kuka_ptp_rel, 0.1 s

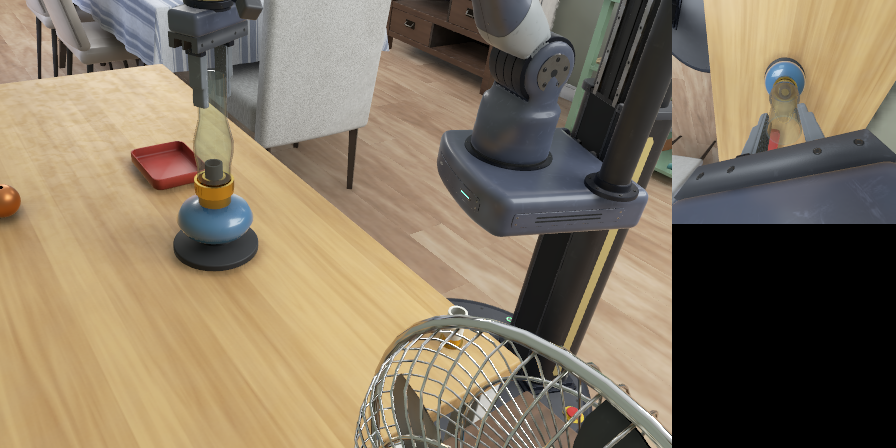R joints -11 44 53 0 83 51, 611 106 1023, -1 0 -100, 64 76 0, 40. Torso joints 480. Base. Camera 647 926 1346, -23 -81 -55, -97 22 8

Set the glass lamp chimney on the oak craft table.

PTP_REL {A1 -0.26, A2 -0.16, A3 -1.76, A4 0.00, A5 1.93, A6 3.95}
GRIP(35.3)
